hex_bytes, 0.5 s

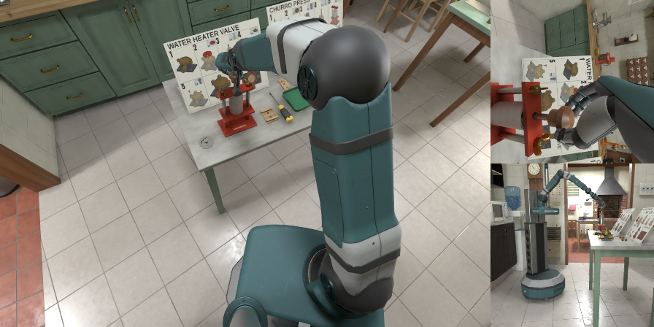R -37 557 653, 29 84 46, -83 -1 55, 35, tips 17 21 124, 24 72 126, 6 69 125. Base. Head 12 62. Camera 1641, 0 88 47, 100 0 0

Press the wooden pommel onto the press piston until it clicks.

84F80487B79877B7DDC9E800800800800800800800800800800800800800800
